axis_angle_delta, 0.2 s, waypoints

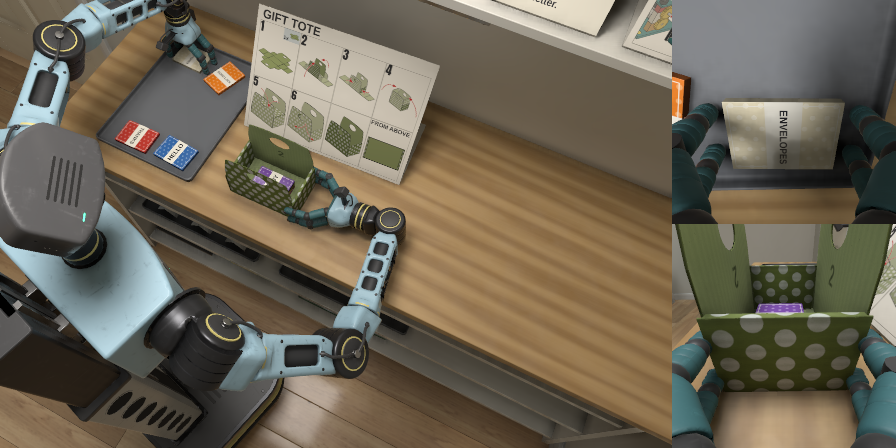R 463 -58 833, -25 95 -17, 97 26 0, 103, tips 18 -58 131, 19 61 131, -19 60 132, -19 -58 132. L 575 456 816, 0 0 -100, -22 98 0, 101, tips 18 58 131, 19 -59 131, -19 -58 131, -19 59 131. Base. Camera 68 -490 1929, 32 27 -91, 66 -75 1

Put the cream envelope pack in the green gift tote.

right position: 0.0 0.0 -0.2; rotation: -0.80 -0.29 -0.53 0.1; gripper: 8.8; thumb: 0.0 3.3 0.2; index: 0.1 -4.6 0.1; middle: 0.1 -4.0 0.1; ring: 0.1 3.7 0.1
left position: 0.0 0.1 -0.2; gripper: 8.8; thumb: 0.0 -0.5 0.0; index: 0.0 0.5 0.0; middle: 0.0 0.5 0.0; ring: 0.0 -0.6 0.0
base: 0.0 0.0 0.0
